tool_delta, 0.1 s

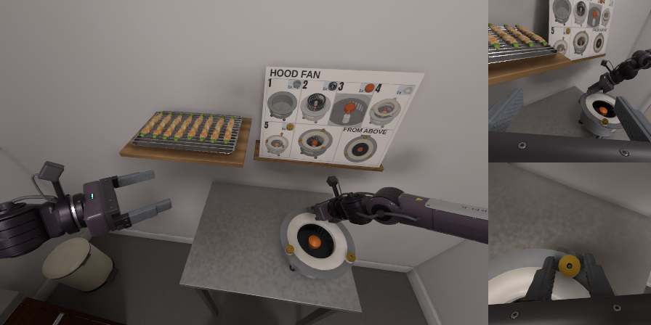R 264 619 392, -21 82 53, 93 -1 38, 34. L -193 331 258, 80 22 56, 60 -14 -79, 110. Base. Head 0 44. Camera 778, 0 70 72, 100 0 0

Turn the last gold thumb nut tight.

R501500500517500476500 L500500500500500500500 B500500500
